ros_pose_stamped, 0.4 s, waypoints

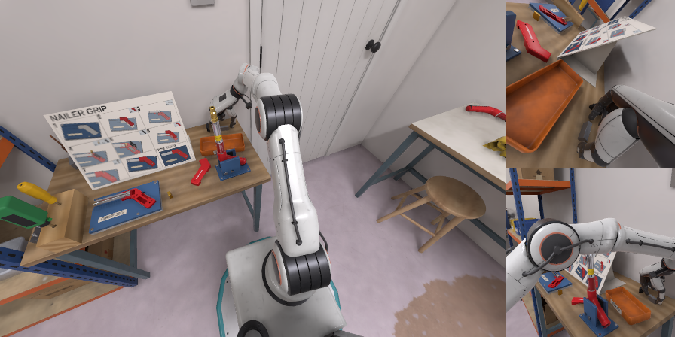R 783 61 29, 17 -1 -98, 14 99 1, 36, tips 21 27 177, 22 106 179, 9 62 105, -14 57 94, -31 56 84. Base. Camera 15 134 615, 59 -18 -78, -29 -96 0
pose: {position: {x: 0.7830, y: 0.0614, z: 0.0291}, orientation: {x: 0.068, y: 0.994, z: 0.000, w: 0.087}}
gripper: {position: 0.0362}
thumb: {thumb_x: 0.0213, thumb_y: 0.0266, thumb_z: 0.1768}
index: {index_x: 0.0217, index_y: 0.1064, index_z: 0.1786}
middle: {middle_x: 0.0091, middle_y: 0.0619, middle_z: 0.1050}
ring: {ring_x: -0.0139, ring_y: 0.0571, ring_z: 0.0936}
little: {little_x: -0.0306, little_y: 0.0556, little_z: 0.0844}
base: {forward: 0.0000, left: 0.0000, turn_left: 0.000}

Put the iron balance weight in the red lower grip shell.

pose: {position: {x: 0.7827, y: 0.0609, z: 0.0293}, orientation: {x: 0.068, y: 0.994, z: 0.000, w: 0.087}}
gripper: {position: 0.0254}
thumb: {thumb_x: 0.0213, thumb_y: 0.0336, thumb_z: 0.1768}
index: {index_x: 0.0217, index_y: 0.0994, index_z: 0.1786}
middle: {middle_x: 0.0090, middle_y: 0.0619, middle_z: 0.1048}
ring: {ring_x: -0.0139, ring_y: 0.0577, ring_z: 0.0931}
little: {little_x: -0.0301, little_y: 0.0559, little_z: 0.0840}
base: {forward: 0.0000, left: -0.0001, turn_left: 0.000}
